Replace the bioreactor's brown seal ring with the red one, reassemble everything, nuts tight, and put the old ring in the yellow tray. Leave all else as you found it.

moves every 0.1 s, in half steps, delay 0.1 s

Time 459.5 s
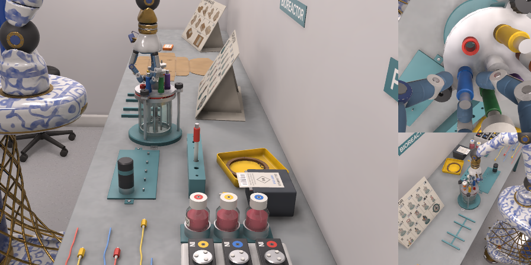C524 R463608604500600500598500521030t500477647i520511647m480512646e398497590

R518424466500480500500
R532440442500474500500
R544460424499472502500
R553484413499470502500
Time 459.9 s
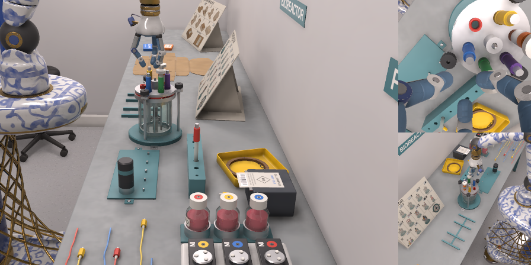C524 R468594595500600501594500535030t500477647i520511647m480512646e397496586

R555498409498470499500
R553510408498472499500
R552516410498472499500
R554522411498470499500
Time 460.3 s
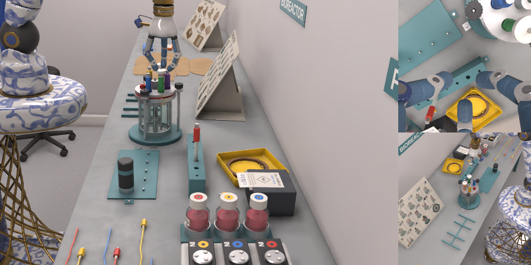C524 R480594576499600500584501554030t500477647i520511647m480512646e407501581

R554524411498470499500
R553528413499472497500
R553530413501472498500
R551534414500470500500
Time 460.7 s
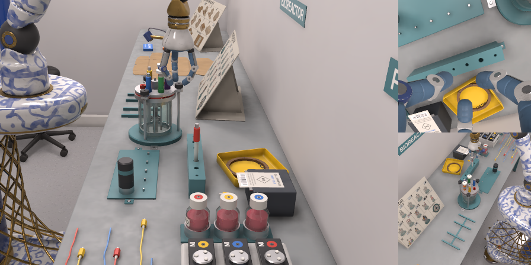C524 R491599557500600500570500571030t500477647i520511647m480512646e419509572

R552540417498470499500
R546552427499472497500
R539562439499474497500
R524574463499482497500
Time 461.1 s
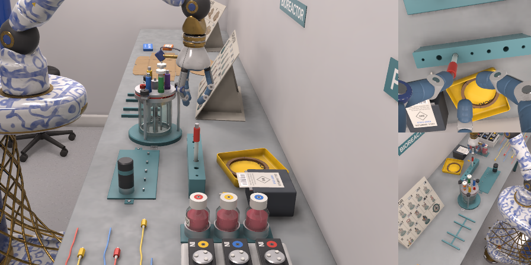C524 R502609540499600500553500585030t500477647i520511647m480512646e430522562

R511582486499488497500
R503570499
R501548503
R501524503
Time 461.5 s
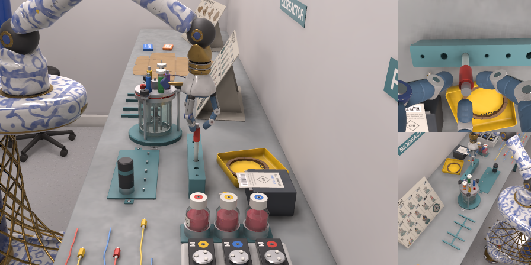C524 R504624537500600500547500588030t500477647i520511647m480512646e434528559

R499508502
hold
hold
Rt500503500i497498500m501499501
Rt500505500i495497500m503498501
